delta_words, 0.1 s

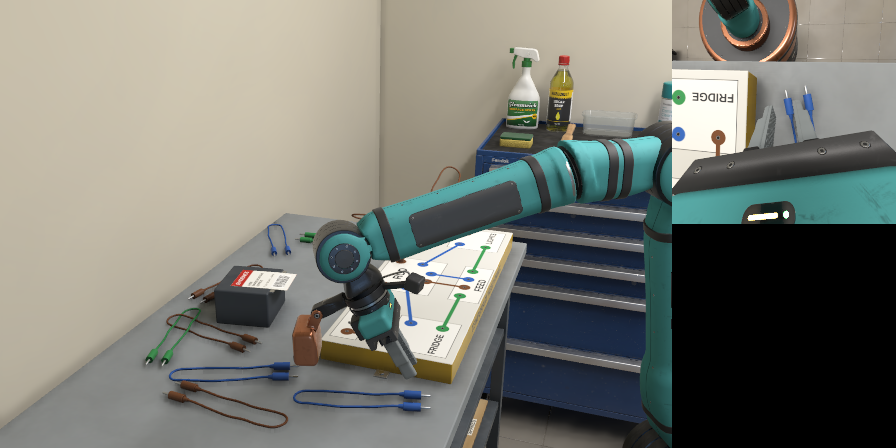R 109 642 1046, 48 88 -6, -12 0 -99, 26. Base. Camera 703, 0 35 94, 100 1 0

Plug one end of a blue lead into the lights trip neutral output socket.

R left 1 down 26 near 3 tipaway 0 close 3 B500500500
